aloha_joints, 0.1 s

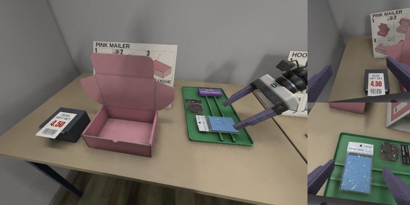R joints 48 53 -22 84 -81 102 -62, 492 -300 88, 6 63 -78, 100 -10 0, 112. L joints -16 78 80 139 -92 95 34, 371 394 330, 87 5 -50, 1 -100 -7, 128. Torso joints 231. Base. Head 0 40. Camera 155 0 430, 77 0 -64, 0 -100 0
[-0.285, 1.364, 1.388, 2.427, -1.603, 1.666, 0.600, 1.00, 0.846, 0.932, -0.380, 1.463, -1.422, 1.787, -1.086, 0.88, 0.231, 0.000, 0.000, 0.000, -0.001, 0.699]

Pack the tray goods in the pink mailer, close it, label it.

[-0.285, 1.365, 1.387, 2.427, -1.603, 1.666, 0.600, 1.00, 0.819, 0.928, -0.383, 1.471, -1.433, 1.762, -1.094, 0.88, 0.231, 0.000, 0.000, 0.000, -0.001, 0.699]
